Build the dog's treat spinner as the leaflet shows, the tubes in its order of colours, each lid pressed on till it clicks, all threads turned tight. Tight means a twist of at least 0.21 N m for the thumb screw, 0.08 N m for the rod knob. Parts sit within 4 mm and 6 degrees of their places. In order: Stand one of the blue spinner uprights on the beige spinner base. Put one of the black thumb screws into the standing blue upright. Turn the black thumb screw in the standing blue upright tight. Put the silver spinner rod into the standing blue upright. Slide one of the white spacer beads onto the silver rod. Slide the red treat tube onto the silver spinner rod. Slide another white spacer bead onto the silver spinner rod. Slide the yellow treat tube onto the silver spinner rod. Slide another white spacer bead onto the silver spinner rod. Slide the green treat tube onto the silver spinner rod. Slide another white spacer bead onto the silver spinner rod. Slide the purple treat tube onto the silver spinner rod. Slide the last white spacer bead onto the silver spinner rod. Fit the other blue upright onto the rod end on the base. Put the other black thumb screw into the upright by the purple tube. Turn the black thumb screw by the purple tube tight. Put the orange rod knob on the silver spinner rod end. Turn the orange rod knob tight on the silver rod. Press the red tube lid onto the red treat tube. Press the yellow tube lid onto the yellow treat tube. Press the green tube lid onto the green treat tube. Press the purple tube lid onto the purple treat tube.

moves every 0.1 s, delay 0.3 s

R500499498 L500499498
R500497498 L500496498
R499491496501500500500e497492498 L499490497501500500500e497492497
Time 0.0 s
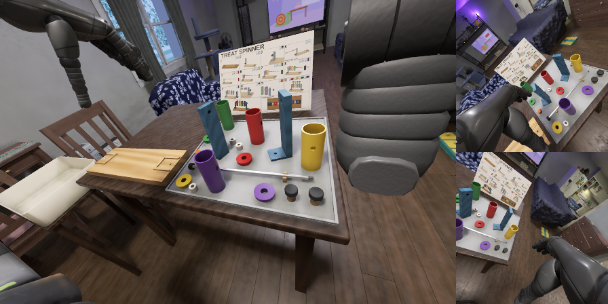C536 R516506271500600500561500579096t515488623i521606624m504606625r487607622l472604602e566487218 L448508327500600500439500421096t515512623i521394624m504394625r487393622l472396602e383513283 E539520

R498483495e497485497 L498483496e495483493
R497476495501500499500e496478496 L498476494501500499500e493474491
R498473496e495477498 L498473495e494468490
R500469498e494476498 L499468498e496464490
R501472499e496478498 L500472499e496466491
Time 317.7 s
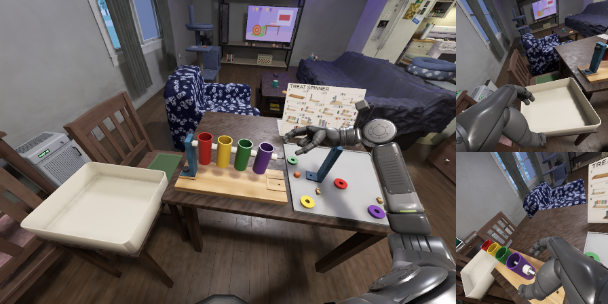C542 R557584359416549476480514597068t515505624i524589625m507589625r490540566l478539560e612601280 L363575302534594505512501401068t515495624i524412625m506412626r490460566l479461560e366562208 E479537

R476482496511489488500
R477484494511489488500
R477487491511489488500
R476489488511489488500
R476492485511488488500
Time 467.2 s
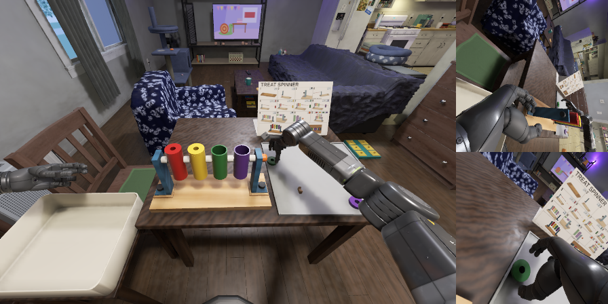C542 R555630392500600500498500600070t515504624i524589626m507589626r490540566l478539560e592583297 L383595336600500501500443418034t515478624i523428626m506428625r490460566l479461559e368578244 E500536

R501503499
hold
Rt500503500i500498500m500497500
Rt500508500i500493500m500492500
Rt500512500i500489500m500488500
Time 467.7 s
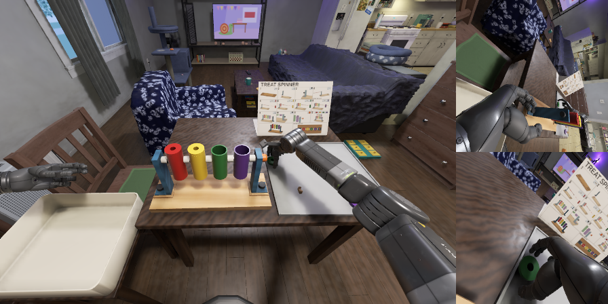C542 R555638392500600499497501600070t515504624i524589626m507589626r490540566l478539560e590587296 L383595336600500501500443418034t515478624i523428626m506428625r490460566l479461559e368578244 E500536

Rt500511500i500489500m500488500
Rt500510500i500489500m500489500
Rt500498500i500494500m500499500
Rt501509499i499496499m500496498r500501499l501500499
Rt502521496i498493498m499492497r500500497l501500497
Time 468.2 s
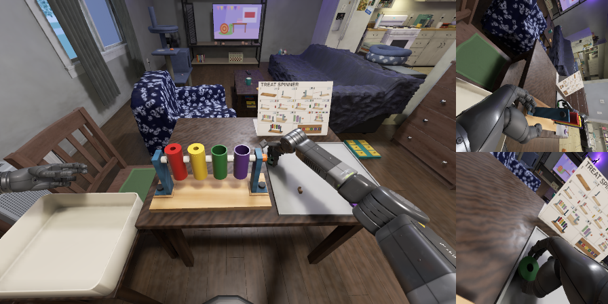C542 R555638392500600499497501600048t515514625i524577626m506577626r490540566l478539560e590587296 L383595336600500501500443418034t515478624i523428626m506428625r490460566l479461559e368578244 E500536

Rt503531493i498489497m499487496
Ri499487497r500500497l501500497
Rt502530493i499484497m500485496r500500497l501500497
Rt502529493r500500497
Rr500500497l500500498
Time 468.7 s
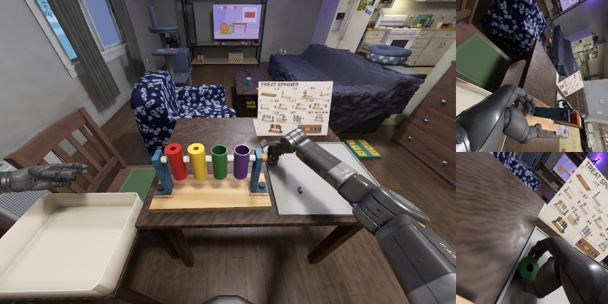C542 R555638392500600500497500600045t515516624i524576625m506576625r490540564l479539557e590587296 L383595336600500501500443418034t515478624i523428626m506428625r490460566l479461559e368578244 E500536

Rr500500497l500500498
R499492499
R496480499501499500500r499501498l500501498
R490466498501497500500
R482456497500495500500e500482508
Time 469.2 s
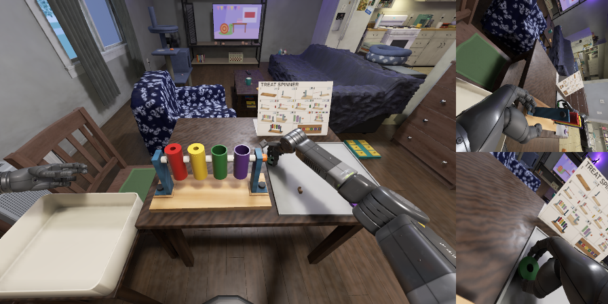C542 R555638392500600499497501600044t515516624i525575625m506575625r491540559l479539553e590587296 L383595336600500501500443418034t515478624i523428626m506428625r490460566l479461559e368578244 E500536

R475451496500493500500t502530493r500501499l500501499e497478511
R471450495500492500500
R470451495499492500500
R470450495499492500500r500501499l500501499
R470451494500492500500
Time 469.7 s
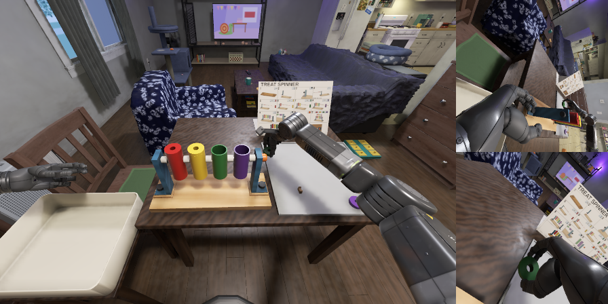C542 R546619391500600500490500599044t515516624i525575625m506575625r490541557l479541552e591580299 L383594336600500501500443418034t515478624i523428626m506428625r490460566l479461559e368578244 E500536

R470451493500492501500
R470453490500492501500r500502499
R468456485500492500500
R467461477500491500500
R466466470500491500500e492485504
